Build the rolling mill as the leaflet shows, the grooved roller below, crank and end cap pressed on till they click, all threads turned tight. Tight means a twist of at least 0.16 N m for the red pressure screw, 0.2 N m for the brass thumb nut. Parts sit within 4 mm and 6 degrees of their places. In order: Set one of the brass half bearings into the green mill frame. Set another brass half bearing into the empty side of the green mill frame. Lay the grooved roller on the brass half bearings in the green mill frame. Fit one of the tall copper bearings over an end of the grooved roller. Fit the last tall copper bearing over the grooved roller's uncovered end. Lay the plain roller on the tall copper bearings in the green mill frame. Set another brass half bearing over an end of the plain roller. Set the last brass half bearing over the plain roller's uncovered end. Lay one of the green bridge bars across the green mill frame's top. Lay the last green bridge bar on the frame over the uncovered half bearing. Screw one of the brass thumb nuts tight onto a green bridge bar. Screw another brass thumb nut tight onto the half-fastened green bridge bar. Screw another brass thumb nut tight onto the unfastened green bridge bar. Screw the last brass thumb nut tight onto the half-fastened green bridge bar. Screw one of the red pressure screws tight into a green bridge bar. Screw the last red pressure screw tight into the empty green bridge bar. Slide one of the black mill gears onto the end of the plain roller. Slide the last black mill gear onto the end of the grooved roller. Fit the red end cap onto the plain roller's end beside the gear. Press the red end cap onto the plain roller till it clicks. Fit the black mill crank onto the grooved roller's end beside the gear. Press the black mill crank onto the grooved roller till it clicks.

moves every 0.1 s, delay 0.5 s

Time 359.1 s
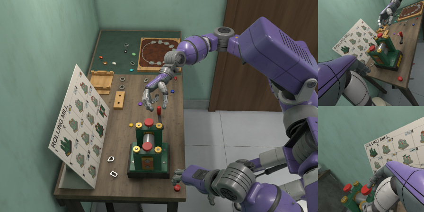C548 R499714441518550415402501480032t515524624i524571625m506571625r490540565e572703537 L526705354500600500575500434096t515512623i521394624m504394625r487393622e601688304

R521527437526484517500
R518535444522485516500
R516543453518487515500
R511549470512491511500e494508459
R505551486506495507500
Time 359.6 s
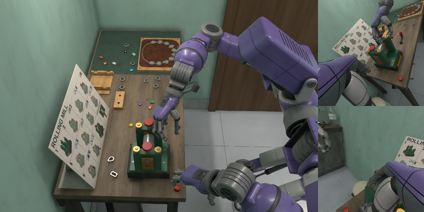C548 R509716412523589460413501452035t515522624i524572625m506572625r490540566e552683511 L526705354500600500575500434096t515512623i521394624m504394625r487393622e601688304

R501556497502498503500
R501560501
R500552501e498530497
R500542501e499523496
R500523500
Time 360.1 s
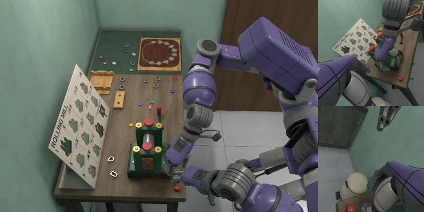C548 R517738387501600501427501432035t515522624i524572625m506572625r490540566e544679480 L526705353500600500575500434096t515512623i521394624m504394625r487393622e601688304

hold
hold
hold
hold
hold
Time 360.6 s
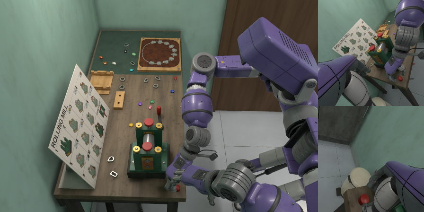C548 R517762387500600502428501431035t515522624i524572625m506572625r490540566e543693476 L526705353500600500575500434096t515512623i521394624m504394625r487393622e601689304

R499502500
R499504500499500500500
R499506500
R499506501
R499506500
R500506500
R500506500
R500506500
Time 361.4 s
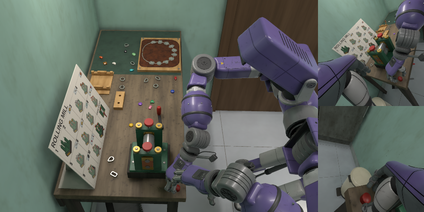C548 R517765387500600501428500431035t515522624i524572625m506572625r490540566e543695476 L526705353500600500575500434096t515512623i521394624m504394625r487393622e601689304

R500504500
hold
hold
Rt500504500i500497500m500497500
R500500500t500510500i500491500m500491500
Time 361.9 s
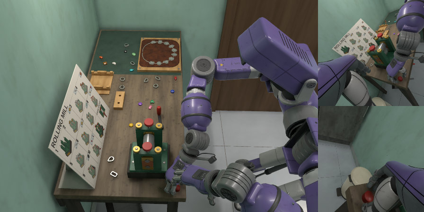C548 R517768388500600500428500431035t515522624i524572625m506572625r490540566e543698476 L526705353500600500575500434096t515512623i521394624m504394625r487393622e601689304

Rt500512500i500488500m500488500
Rt500503500i500497500m500497500
Rt501505498i500498499m500499499r500500499
Rt501512496i499496498m500497498r500500497
Rt502517495i499493498m500493497
Rt501515496r500500497
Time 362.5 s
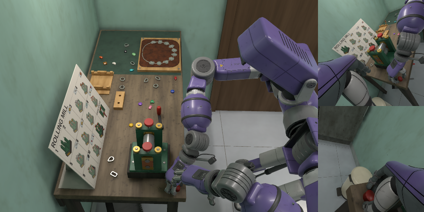C548 R517769388500600500428500431023t515528625i524566625m506566625r490540566e543698476 L526705353500600500575500434096t515512623i521394624m504394625r487393622e601689304

Ri499492498m499492497r500500497
Rm499491497
Rr500500497
Rm500492497
Rt501515495r500501497
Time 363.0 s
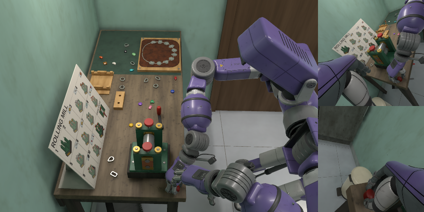C548 R517769388500600500428500431017t515532624i524564625m506564625r490540564e543698476 L526705353500600500575500434096t515512623i521394624m504394625r487393622e601689304

R500497500
R500485500
R500469500499501499500r500501498
R499453501497502498500e500472507
R499441503495503496500e502466515
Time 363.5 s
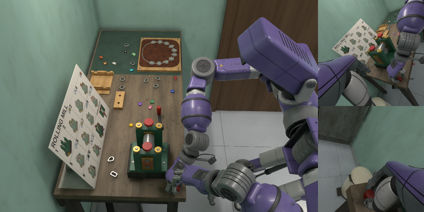C548 R517769388500600500428500431016t515532624i524563625m506563625r490540559e543698476 L526705353500600500575500434096t515512623i521394624m504394625r487393622e601689304

R496436510490504493500e504470527
R495436517484506490500
R491440529480509488500
R488445539477510487500
R486455548474510488500e521512566
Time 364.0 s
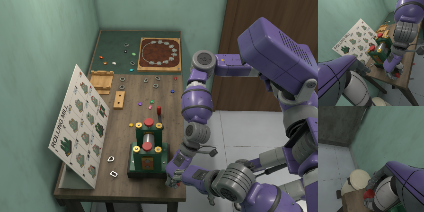C548 R516755388501600498426499432016t515532624i524563625m506563625r490542556e543692478 L526705353500600500575500434096t515512623i521394624m504394625r487393622e601689304

R484465556472511488500e528520568
R481475563470511489500e536528567
R480484567469511491500e541535560
R480497566469511493500e543541549
R480507565469511494500
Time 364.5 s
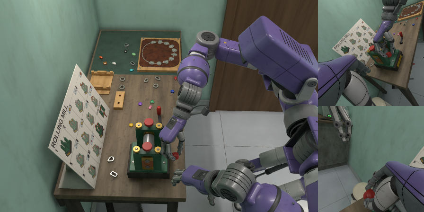C548 R513724400517592465417494444016t515532624i524563625m506563625r490542556e547684500 L526705353500600500575500434096t515512623i521394624m504394625r487393622e602688304

R478516563470511496500
R479524557473510498500
R480532545477509500500e527559496
R481539534479508500500e521562482
R485541514482506501500e513562469
